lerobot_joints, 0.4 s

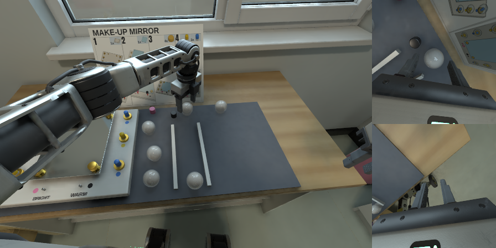R joints 96 94 -103 126 86 -85 50, 301 -384 156, 0 0 -100, -30 -95 0, 30. L joints 71 -1 -77 38 -112 84 -89, 569 40 57, -1 0 -100, 80 -60 -1, 68. Torso joints 403. Base. Head 5 52. Camera 115 6 509, 61 5 -79, 8 -100 0
{"right_j1.pos": 96.3, "right_j2.pos": 94.2, "right_j3.pos": -103.2, "right_j4.pos": 126.2, "right_j5.pos": 85.5, "right_j6.pos": -84.8, "right_j7.pos": 49.6, "right_grip.pos": 27, "left_j1.pos": 71.4, "left_j2.pos": -0.6, "left_j3.pos": -76.7, "left_j4.pos": 38.0, "left_j5.pos": -111.6, "left_j6.pos": 83.7, "left_j7.pos": -89.3, "left_grip.pos": 62, "t1.pos": 403.2, "forward.pos": 0.0, "left.pos": 0.0, "turn_left.pos": 0.0, "pan.pos": 4.5, "tilt.pos": 52.0}

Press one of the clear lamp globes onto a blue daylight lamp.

{"right_j1.pos": 96.3, "right_j2.pos": 94.2, "right_j3.pos": -103.2, "right_j4.pos": 126.2, "right_j5.pos": 85.5, "right_j6.pos": -84.8, "right_j7.pos": 49.6, "right_grip.pos": 27, "left_j1.pos": 69.8, "left_j2.pos": -2.2, "left_j3.pos": -77.3, "left_j4.pos": 34.2, "left_j5.pos": -112.0, "left_j6.pos": 80.8, "left_j7.pos": -91.1, "left_grip.pos": 62, "t1.pos": 403.2, "forward.pos": 0.0, "left.pos": 0.0, "turn_left.pos": 0.0, "pan.pos": 4.5, "tilt.pos": 52.0}
